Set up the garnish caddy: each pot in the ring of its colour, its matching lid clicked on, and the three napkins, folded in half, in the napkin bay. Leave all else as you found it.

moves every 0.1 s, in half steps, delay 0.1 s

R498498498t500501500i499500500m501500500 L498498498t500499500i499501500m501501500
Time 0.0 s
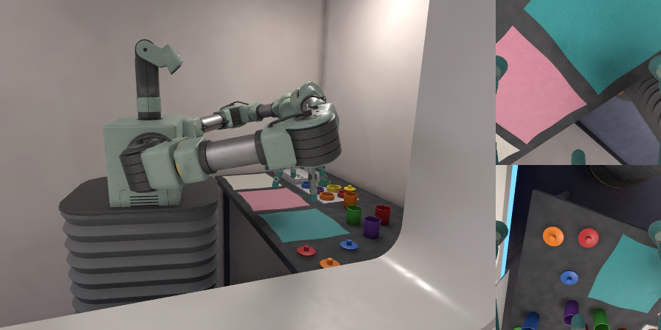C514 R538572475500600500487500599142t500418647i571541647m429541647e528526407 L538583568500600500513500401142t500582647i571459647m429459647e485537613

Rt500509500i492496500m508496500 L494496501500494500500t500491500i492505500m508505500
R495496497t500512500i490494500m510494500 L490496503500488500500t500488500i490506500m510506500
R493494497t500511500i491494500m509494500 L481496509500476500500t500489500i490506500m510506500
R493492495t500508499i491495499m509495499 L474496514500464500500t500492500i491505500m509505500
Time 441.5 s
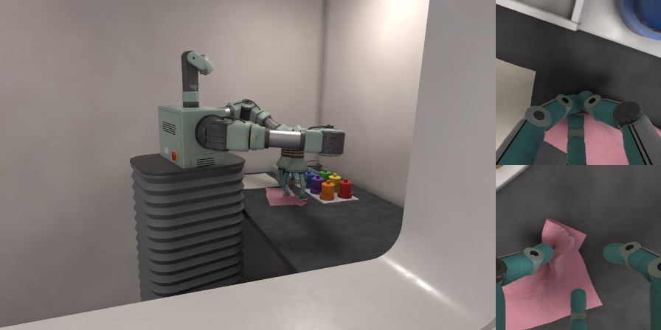C514 R552616596502599489428494431058t500463647i532519646m468519647e567550534 L546623648497600509591506459000t500507648i500498647m492492648e496536683

R496526499
R498524500
R496518501
R496512501
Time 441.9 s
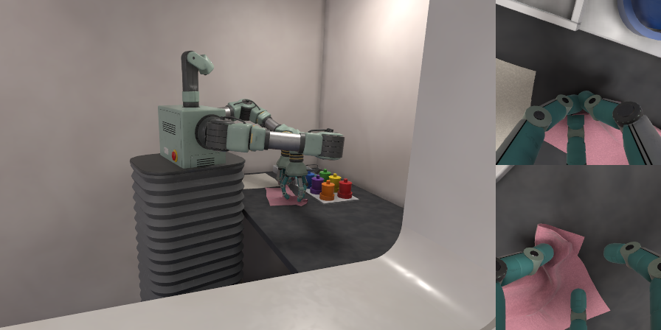C514 R552620595502599488423494436058t500463647i532519646m468519647e567554535 L546623648497600509591506459000t500507648i500498647m492492648e496536683

hold
hold
hold
hold
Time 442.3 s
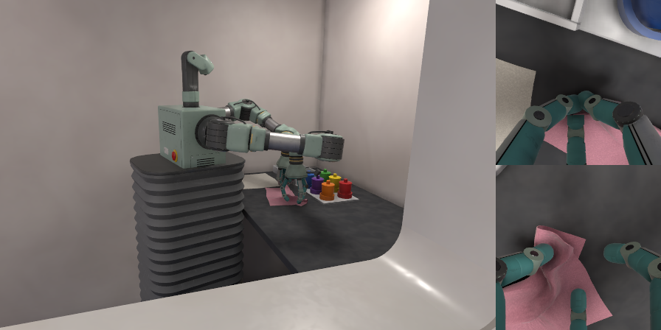C514 R552622595502599488423494436058t500463647i532519646m468519647e567555535 L546623648497600509591506459000t500507648i500498647m492492648e496536683

R498502500
R498506500
R498512498
R498516498
R498514498
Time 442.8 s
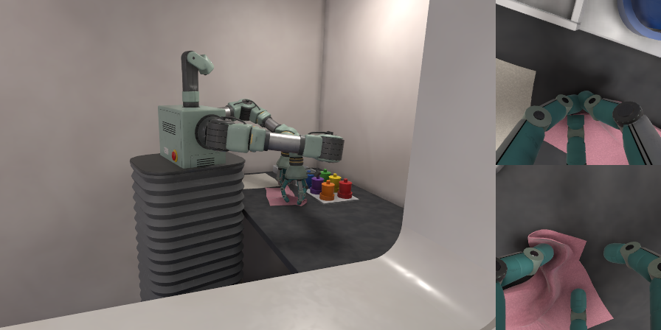C514 R552624595502599488423494436058t500463647i532519646m468519647e567555535 L546623648497600509591506459000t500507648i500498647m492492648e496536683

R498510500t500499500
R496504499
R496502499
Rt500498500m499500500
hold
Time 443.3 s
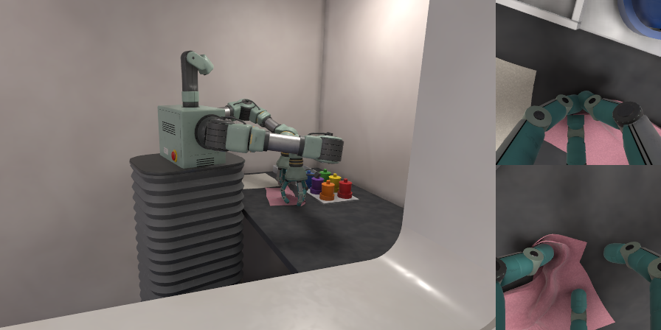C514 R552625595502599489423494436057t500464647i532519646m468519646e567556534 L546623648497600509591506459000t500507648i500498647m492492648e496536683

Rm499500501
R498504498
hold
R498502500m498500501
Rt500498501
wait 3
Rt500504500i496498500m503497500
Rm504497500
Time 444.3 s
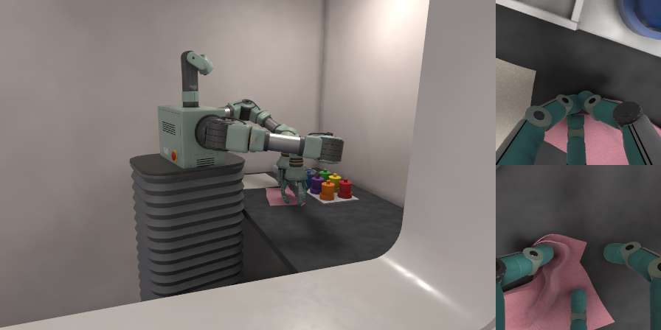C514 R552625595502599489423494436057t500463646i532519646m468519646e567556535 L546623648497600509591506459000t500507648i500498647m492492648e496536683

R496504503t500505500i496498500
R496504503t500505500i496498500m504497500
R497504505t500505500i496498500
Rt500505500i496498500m499498500
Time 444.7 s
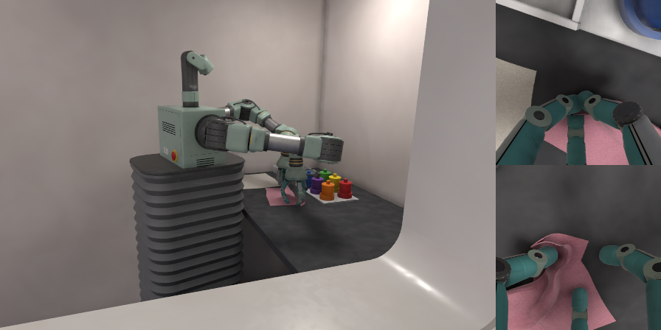C514 R552625596502599489423494436049t500469646i527516646m471519647e567557535 L546623648497600509591506459000t500507648i500498647m492492648e496536683

R499502504t500505500i496498500
Rt500504500i496497500m498498500
R497504505t500504500i496497500
Rt500504500i496497500
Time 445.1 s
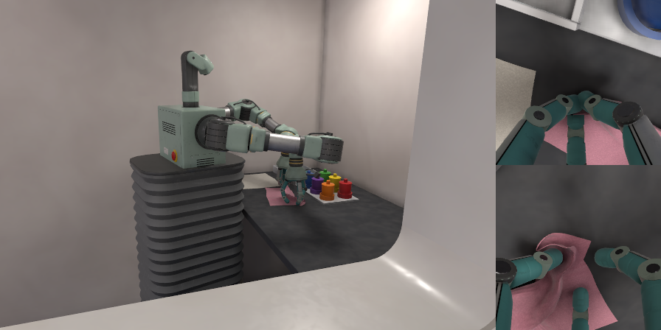C514 R552625596502599489423494436042t500474646i523513646m471520646e567557536 L546623648497600509591506459000t500507648i500498647m492492648e496536683

R495504505t500504500i496498500
R495504505t500504500i496498500
R495504505t500504500i496498500
R495502505t500504501i496498500
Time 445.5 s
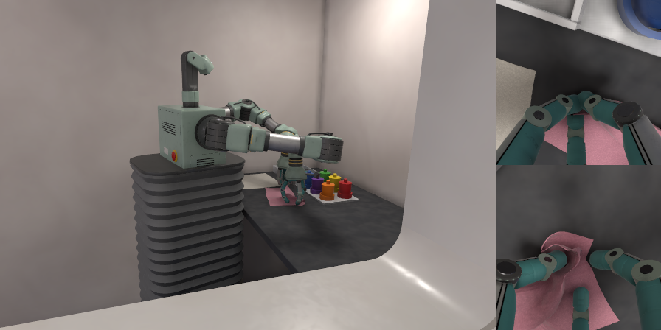C514 R552625597502599489423494436035t500478646i518511646m473520646e567557536 L546623648497600509591506459000t500507648i500498647m492492648e496536683

R495504505t500504501i496498500
R495504505t500504500i496498500
Rt500505500i496497500
R494506503t500505500i496497500
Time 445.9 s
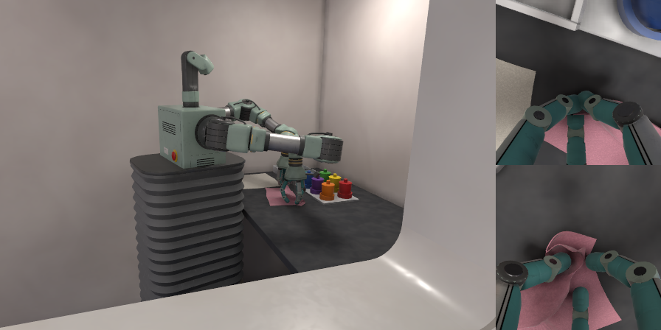C514 R552625598502599489423494436028t500483646i514508647m473519646e567557537 L546623648497600509591506459000t500507648i500498647m492492648e496536683

R494506503i496497500
R494504503t500505500i496498500
Rt500504500i495498500
R494506501t500504500i495497500
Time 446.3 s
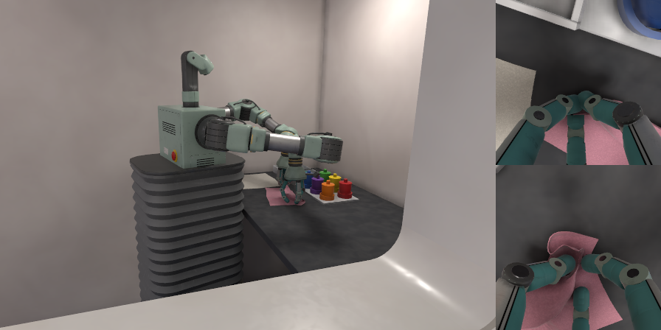C514 R552625598502599489423494436022t500488646i510506647m473519646e567557538 L546623648497600509591506459000t500507648i500498647m492492648e496536683

Rt500499500i495497499
R494504499i494496499
Ri493495499
R496502501
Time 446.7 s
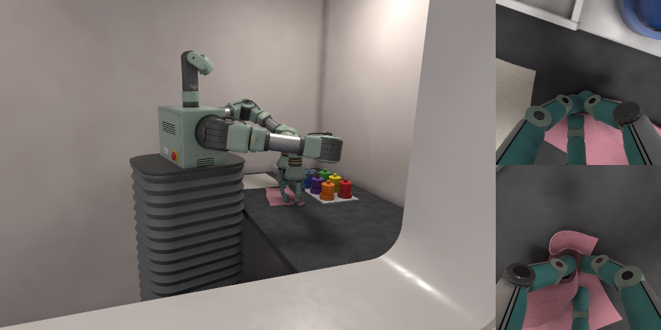C514 R551625598502599488423494436019t500488646i507505648m473518645e567557538 L546623648497600509591506459000t500507648i500498647m492492648e496536683

Rt500504499i492495496m502496500
R496504503t500513494i483490487m514490495
Rt500520489i474485478m524485489
Rt500521487i472483475m524485488
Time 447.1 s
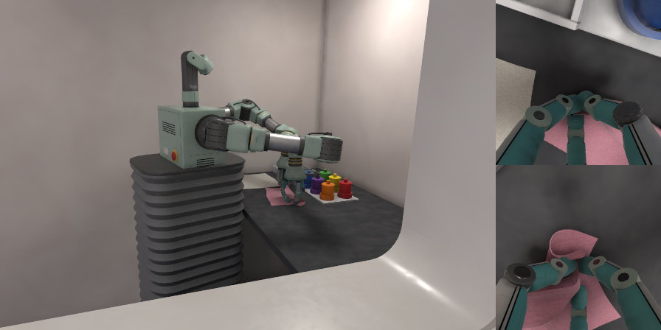C514 R552625598502599488423494436012t500490646i505505648m479513644e567557538 L546623648497600509591506459000t500507648i500498647m492492648e496536683

Rt500520488i472481476m515491492
Rt500519489m508495496
Ri477479478m507496497
Rt500519489
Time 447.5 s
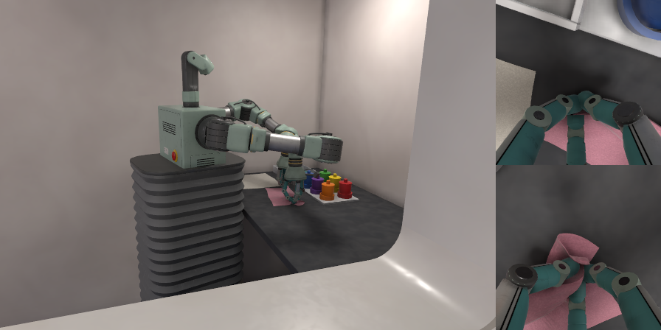C514 R551626598502599488423494436003t500493645i498508645m488504640e567557538 L546623648497600509591506459000t500507648i500498647m492492648e496536683

Ri480478480m511497494
Rt500519489
Ri480478480m512497494
hold
Rt500519488i480478479m513497494
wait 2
R496498499 L498494500
R496494499 L496492501
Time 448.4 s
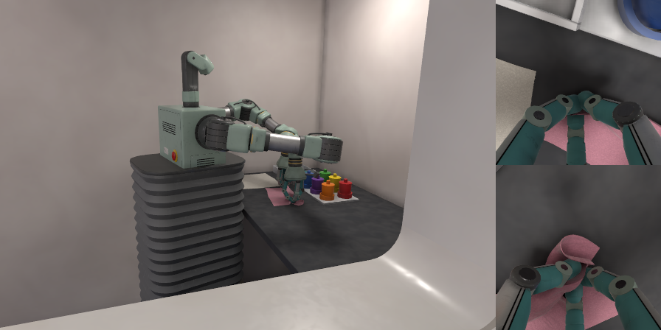C514 R551626599502599488423494436003t500494645i495508645m486502640e567557538 L546623648497600509591506459000t500507648i500498647m492492648e496536683

R496490499 L496486499
R496486499500500498500 L494482499
R496480501502500498500 L494478499500498500500
R496476501 L494474499
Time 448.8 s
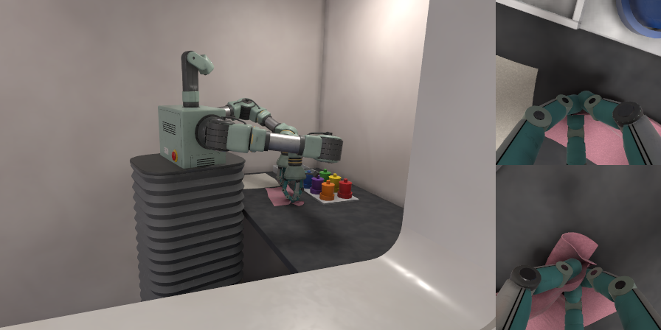C514 R551624598502599488423494436004t500495645i493508644m486501640e567556538 L546621648497600509591506459000t500507648i500498647m492492648e496535683

R496472501502498498500t500518489 L492470499
R496468499502498498500 L492466499
R496466499502498498500t500518489 L490464499500498500500
R496464499502498498500i482477481m515499494 L490462499502498500500
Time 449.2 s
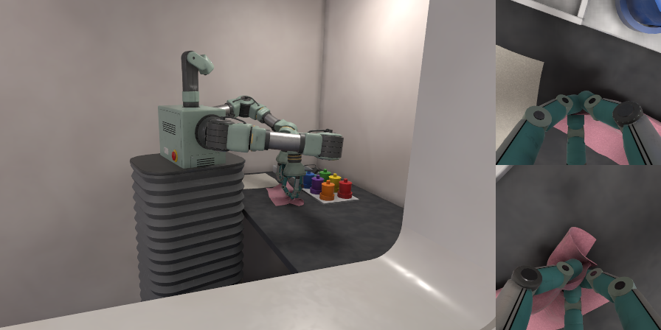C514 R551620598504599489424496435004t500496645i493508644m486501640e567554538 L545617648497600509591506460000t500507648i500498647m492492648e495532684

R496466499502498500500 L488462500
R494464499502498500500t500518488i482477480 L488462500502498502500
R494464499502498500500t500519488 L488464500
R494466499502498500500m516499493 L486464500502496500500
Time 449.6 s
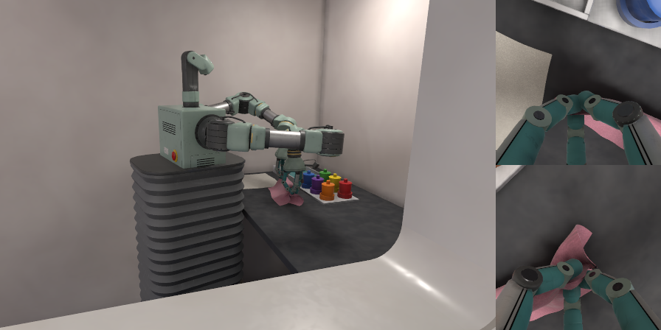C514 R551615598504599491424497435004t500496645i492508644m485500640e567551537 L543611648497599510592507461000t500507648i500498647m492492648e494527684

R494466499500496502500 L486464500
R494464499500496502500 L484464498
R494464499 L484464498500498502500
R494464499502496502500 L486464498502498502500
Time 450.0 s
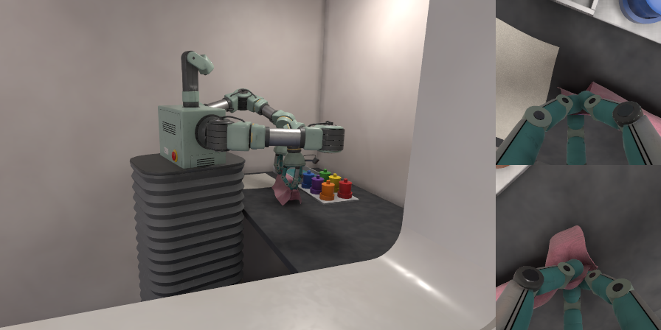C514 R550609598504600491426497433004t500497645i491509644m485500640e568547536 L541605648497599511592507462000t500507648i500498647m492492648e493523684

R494466499 L486464498
R494466499 L486464498502498500500
R494464499500498502500 L486464500
R492464499500496502500 L484464500502496500500
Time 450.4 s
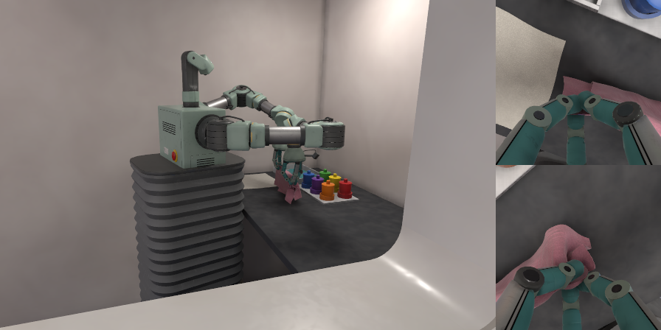C514 R549604598503600492427497432005t500498644i489509643m485499640e568544535 L540600647496599512593508463000t500507648i500498647m492492648e491519684

R494466501 L486466500
R494470499i487477482 L486470500
R496474499500498500500 L488474500
R496480499 L490478499
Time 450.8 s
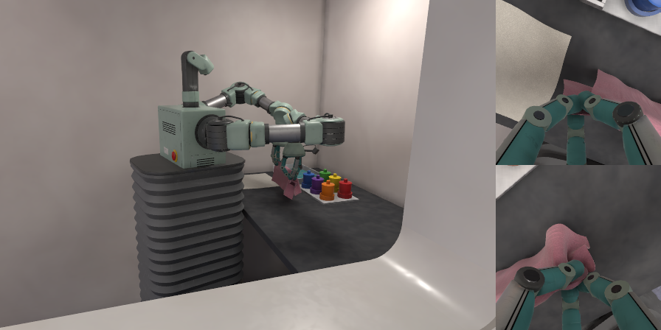C514 R549599598502600493428497431005t500498644i488508643m485498640e567541535 L538595647496599512593508465000t500507648i500498647m492492648e489515685

R496484501 L492482499500498500500
R496486501 L494486499
R496490501
L496494501
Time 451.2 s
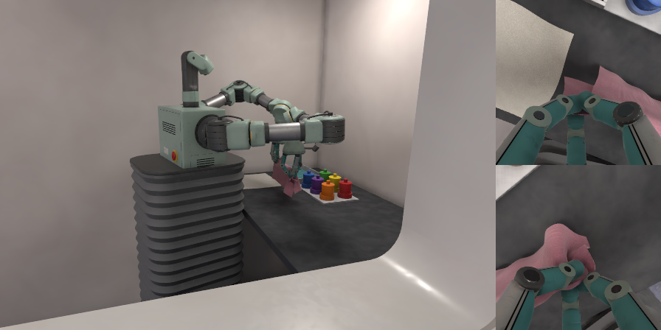C514 R549597597502600492428496430005t500498644i488508643m485498640e567539535 L537592647496599512594508466000t500507648i500498647m492492648e488513685

hold
R496498501502500500500
L496498501
hold
